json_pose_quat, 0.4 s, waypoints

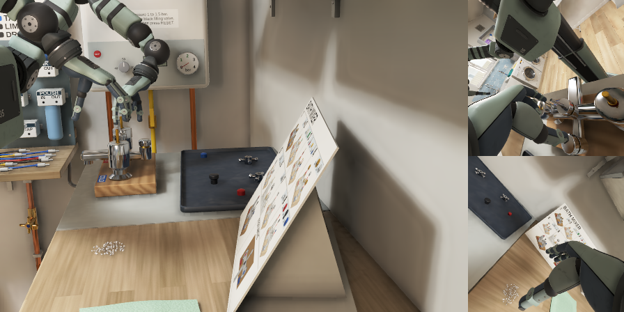R 402 -211 248, 0 0 -100, 100 0 0, 81, tips 13 -10 103, 18 89 104, 3 90 105, -11 90 102. L 372 180 165, -2 -6 -100, 64 77 -6, 45, tips 13 -1 105, 13 -80 105, 5 -37 62, -8 -33 55. Base. Camera 663 -1212 433, -1 97 -26, 100 0 -2
{"right": {"position": [0.402, -0.211, 0.248], "rotation": [0.000, -0.707, -0.707, 0.000], "gripper": 0.081, "thumb": [0.013, -0.010, 0.103], "index": [0.018, 0.089, 0.104], "middle": [0.003, 0.090, 0.105], "ring": [-0.011, 0.090, 0.102]}, "left": {"position": [0.372, 0.180, 0.165], "rotation": [0.000, -0.339, -0.940, 0.034], "gripper": 0.045, "thumb": [0.013, -0.001, 0.105], "index": [0.013, -0.080, 0.105], "middle": [0.005, -0.037, 0.062], "ring": [-0.008, -0.033, 0.055]}, "base": [0.000, 0.000, 0.000]}

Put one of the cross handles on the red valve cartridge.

{"right": {"position": [0.403, -0.209, 0.248], "rotation": [0.000, -0.707, -0.707, 0.001]}, "left": {"position": [0.438, 0.205, 0.146], "rotation": [0.007, -0.005, -1.000, 0.026], "gripper": 0.024, "thumb": [0.013, -0.013, 0.105], "index": [0.013, -0.063, 0.105], "middle": [0.005, -0.036, 0.062], "ring": [-0.008, -0.034, 0.055]}}
